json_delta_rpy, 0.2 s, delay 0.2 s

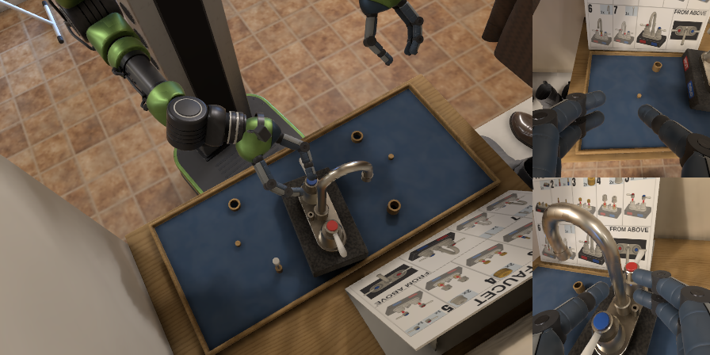R 566 -126 187, 90 13 -42, 13 -99 -3, 23, tips 0 -21 145, 12 20 147, -12 19 147. L 491 204 209, 74 -21 -64, -28 -96 0, 33, tips 0 26 146, 12 -24 147, -12 -24 146. Base. Camera 833 -324 914, -40 19 -90, 63 76 -12

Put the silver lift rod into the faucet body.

{"right": {"position": {"x": 5.7, "y": -32.2, "z": -24.0}, "rotation": {"roll": 0.0, "pitch": -4.9, "yaw": -0.9}}}
